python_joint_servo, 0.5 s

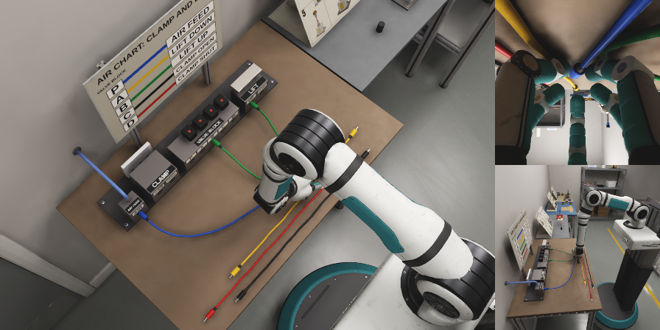R joints -3 68 109 98 -46 -40, 460 -160 878, -2 -72 -70, 57 -59 58, 32, tips 0 -26 146, 22 -4 146, 13 19 146, -14 19 146, -22 -7 146. Torso joints 892. Base. Camera 240 367 2264, 25 -28 -93, -75 -66 0
arm.servo_j([-0.048, 1.183, 1.898, 1.709, -0.804, -0.706])
arm.gripper.move(0.032)
arm.move_thumb(0.000, -0.026, 0.146)
arm.move_index(0.022, -0.004, 0.146)
arm.move_middle(0.013, 0.019, 0.146)
arm.move_ring(-0.014, 0.019, 0.146)
arm.move_little(-0.022, -0.007, 0.146)
torso.move(0.892)
base.move(0.000, 0.000, 0.000)

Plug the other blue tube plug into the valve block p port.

arm.servo_j([-0.037, 1.201, 1.884, 1.698, -0.805, -0.707])
arm.gripper.move(0.022)
arm.move_thumb(0.000, -0.020, 0.146)
arm.move_index(0.018, -0.006, 0.146)
arm.move_middle(0.010, 0.015, 0.147)
arm.move_ring(-0.011, 0.015, 0.146)
arm.move_little(-0.019, -0.006, 0.146)
